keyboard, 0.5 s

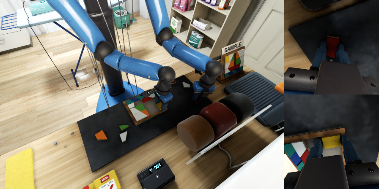R 99 630 406, 0 100 0, 49 0 -87, 46. L 310 637 453, 0 100 1, -100 0 -1, 25. Base. Camera 1449, 0 80 60, 100 0 0

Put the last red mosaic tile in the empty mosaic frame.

R> a34 r25 s31 e1 L> a61 r31 s5 q22 x6
